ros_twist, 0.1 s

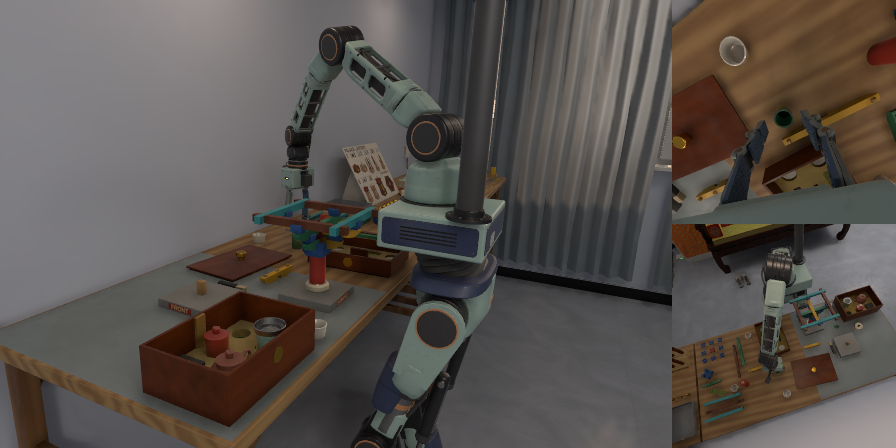R 526 -216 885, 0 0 -100, -26 -97 0, 60. Base. Camera -245 1054 1273, 43 -87 -25, -89 -45 3

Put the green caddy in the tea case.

twist: {linear: {x: 0.000, y: -0.002, z: -0.061}, angular: {x: 0.00, y: 0.00, z: 0.00}}
gripper: {position: 0.060}
cmd_vel: {linear: {x: 0.000, y: 0.000}, angular: {z: 0.00}}
